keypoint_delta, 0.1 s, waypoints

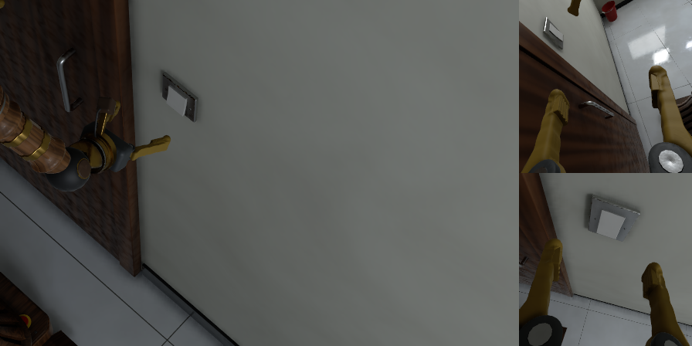R -74 1383 759, 49 53 70, 82 1 -58, 100. L -382 1354 944, 70 49 -53, -67 19 -71, 100. Camera 2675, 9 89 44, 99 -11 0

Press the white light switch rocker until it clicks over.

done
